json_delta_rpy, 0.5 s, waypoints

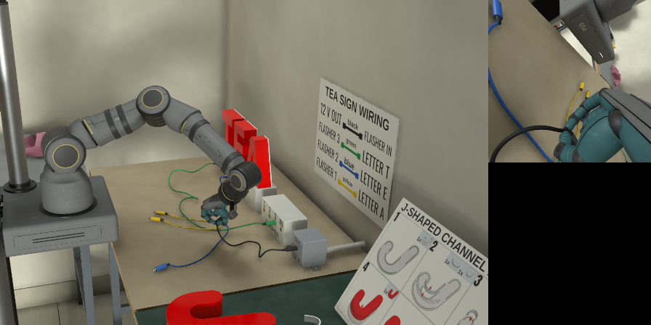R 432 -135 64, 23 24 -94, -70 71 0, 0, tips 15 30 90, 16 45 92, 6 37 53. Base. Camera -7 -1552 839, 32 87 -37, 94 -33 2

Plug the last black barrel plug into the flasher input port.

{"arm": {"position": {"x": 66.3, "y": -18.8, "z": -5.1}, "rotation": {"roll": 0.0, "pitch": -0.4, "yaw": -37.6}, "thumb": {"thumb_x": 0.7, "thumb_y": 4.2, "thumb_z": -2.1}, "index": {"index_x": 0.8, "index_y": -3.9, "index_z": -2.3}, "middle": {"middle_x": 0.0, "middle_y": 0.0, "middle_z": -0.1}}}
